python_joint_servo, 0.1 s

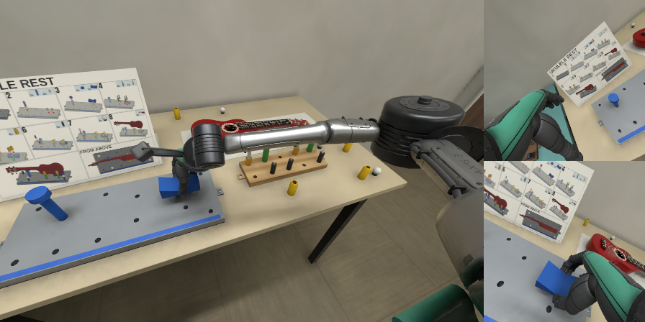R joints 92 39 -96 114 -134 64 -89, 501 -9 75, -1 25 -97, 100 1 -1, 43, tips 15 17 124, 23 75 126, 6 75 125, -10 43 56, -22 41 51. L joints 4 90 36 109 89 -86 19, 448 419 325, 0 -1 -100, -100 0 0, 96, tips 15 12 123, 21 -106 124, 4 -106 125, -13 -107 122, -28 -104 102. Torso joints 237. Base. Head -20 36. Camera 140 -30 471, 68 -28 -68, -34 -94 5
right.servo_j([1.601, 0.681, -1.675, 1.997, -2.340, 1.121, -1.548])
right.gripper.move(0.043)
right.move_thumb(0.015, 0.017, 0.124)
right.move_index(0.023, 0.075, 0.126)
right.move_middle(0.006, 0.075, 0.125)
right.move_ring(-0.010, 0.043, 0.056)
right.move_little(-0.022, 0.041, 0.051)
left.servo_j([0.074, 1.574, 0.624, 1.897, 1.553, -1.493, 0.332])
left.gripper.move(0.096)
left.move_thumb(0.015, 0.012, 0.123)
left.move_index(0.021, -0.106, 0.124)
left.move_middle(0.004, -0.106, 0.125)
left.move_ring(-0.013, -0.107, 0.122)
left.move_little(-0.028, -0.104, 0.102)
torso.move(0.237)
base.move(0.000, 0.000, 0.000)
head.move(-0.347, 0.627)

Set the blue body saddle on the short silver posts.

right.servo_j([1.599, 0.693, -1.675, 2.009, -2.351, 1.113, -1.544])
right.gripper.move(0.029)
right.move_thumb(0.016, 0.035, 0.121)
right.move_index(0.023, 0.067, 0.124)
right.move_middle(0.006, 0.067, 0.123)
right.move_little(-0.021, 0.041, 0.051)
left.servo_j([0.075, 1.573, 0.625, 1.899, 1.553, -1.494, 0.333])
